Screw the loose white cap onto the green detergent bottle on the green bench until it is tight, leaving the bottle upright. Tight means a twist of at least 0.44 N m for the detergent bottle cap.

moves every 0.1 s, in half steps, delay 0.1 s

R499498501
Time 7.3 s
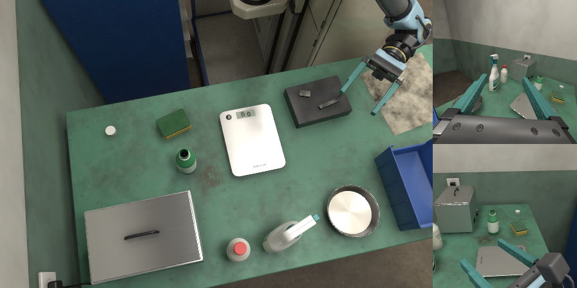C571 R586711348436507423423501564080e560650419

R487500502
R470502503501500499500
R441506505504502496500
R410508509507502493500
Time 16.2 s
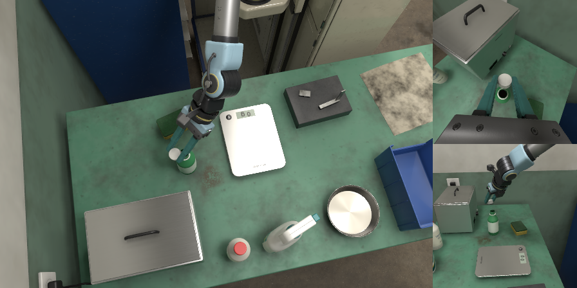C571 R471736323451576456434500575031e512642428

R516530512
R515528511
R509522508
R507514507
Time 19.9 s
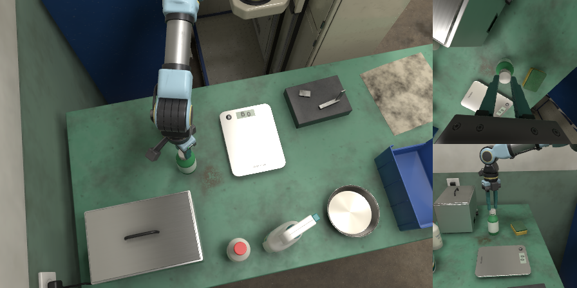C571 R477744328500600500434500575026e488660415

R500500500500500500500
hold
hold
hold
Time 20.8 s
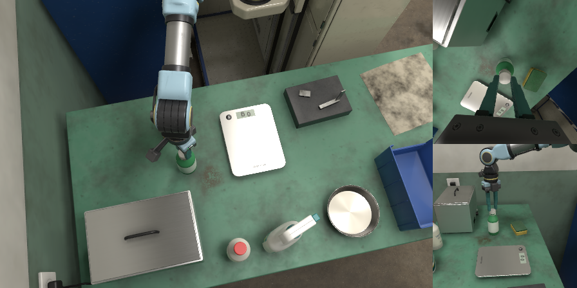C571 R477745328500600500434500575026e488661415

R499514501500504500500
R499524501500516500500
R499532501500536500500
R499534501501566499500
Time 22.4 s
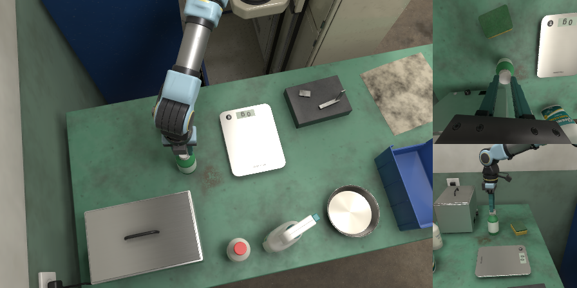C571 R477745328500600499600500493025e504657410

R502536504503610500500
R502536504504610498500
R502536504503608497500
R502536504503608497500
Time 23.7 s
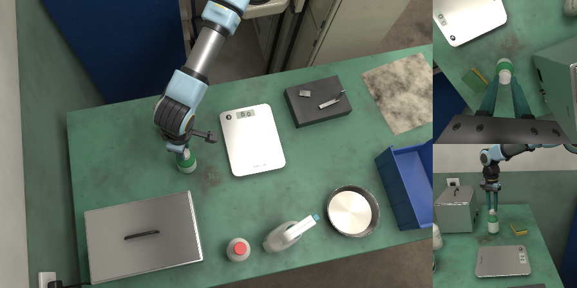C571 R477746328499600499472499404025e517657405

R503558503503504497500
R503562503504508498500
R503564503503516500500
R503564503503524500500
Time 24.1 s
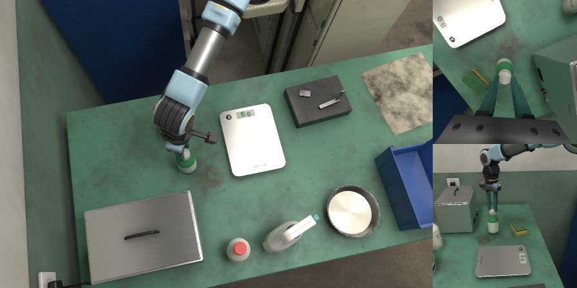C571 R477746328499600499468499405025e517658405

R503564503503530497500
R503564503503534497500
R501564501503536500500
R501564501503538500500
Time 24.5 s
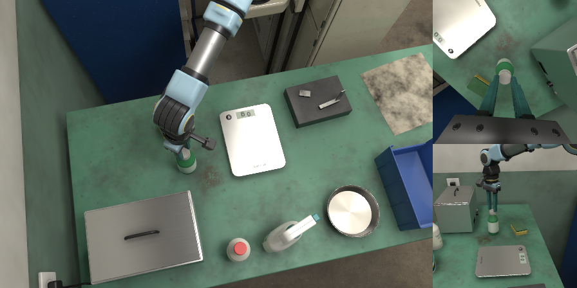C571 R477746328500600499448499415025e518658404

R501564501504538498500
R501564501504536498500
R503564503503524500500
hold
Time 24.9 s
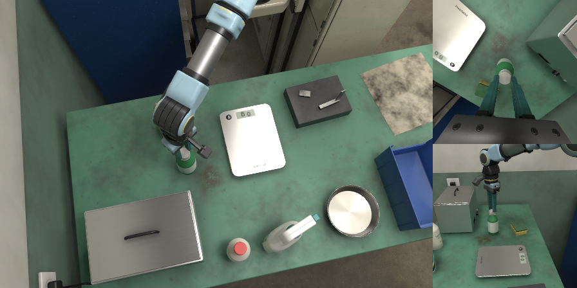C571 R477746328500600499429499429025e520659403

hold
R502552504
R502536504
R502512504
R502484504500504500512
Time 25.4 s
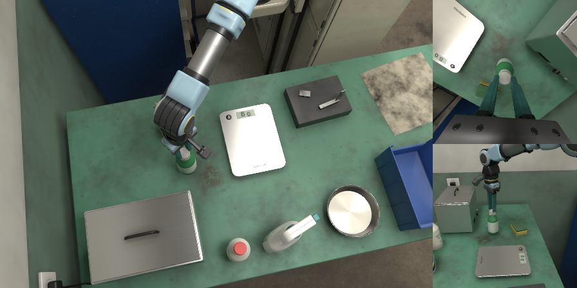C571 R477746328499600499428499430025e520659403

R502452504482502505500
R502428507462500514524
R508430521453500519500
R514442532448500520520
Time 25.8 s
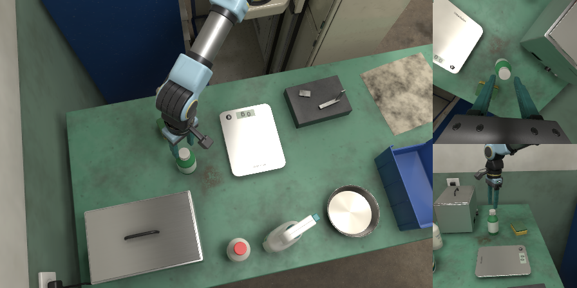C571 R477737328495599486428487432046e524650412

R516448542446500520500
R516452545447500519519
R516454545450500519500
R514456540454500517500
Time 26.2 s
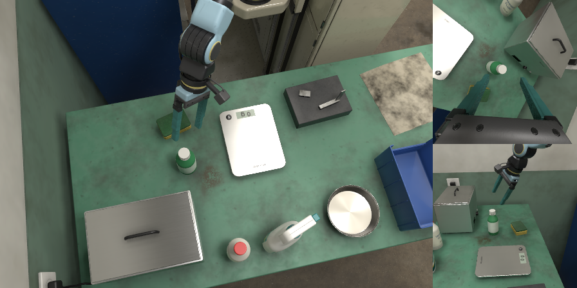C571 R480725336481584450433452444075e529634441

R511466532464500513500
R506480520476502508500
R502490510
R500496503496500502500
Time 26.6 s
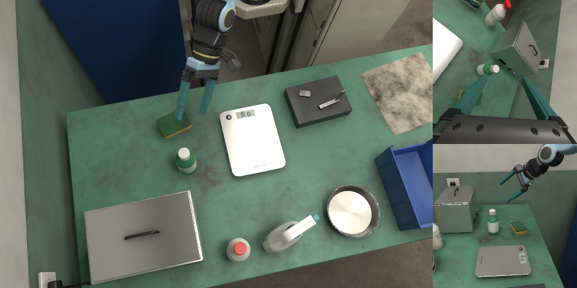C571 R483718343473566429438432460080e528629460

R500500500
hold
hold
hold
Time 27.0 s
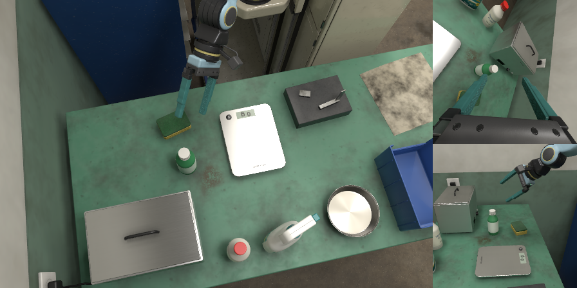C571 R483718344473564428439431462080e528629461

hold
hold
R500502500
hold
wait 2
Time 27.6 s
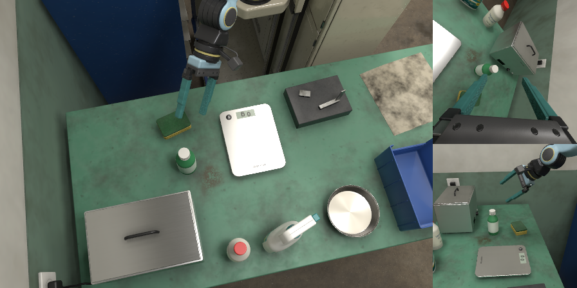C571 R483718344473564428439431462080e528629460

hold
hold
hold
hold
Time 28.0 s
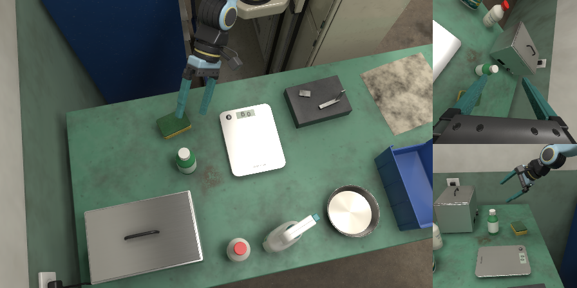C571 R483718344473564428439431462080e528629460

hold
hold
hold
hold
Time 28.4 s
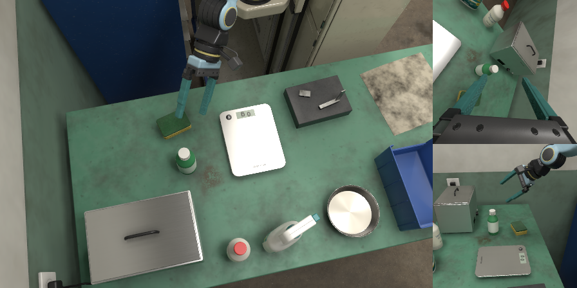C571 R483718344473564428439431462080e528629460

done
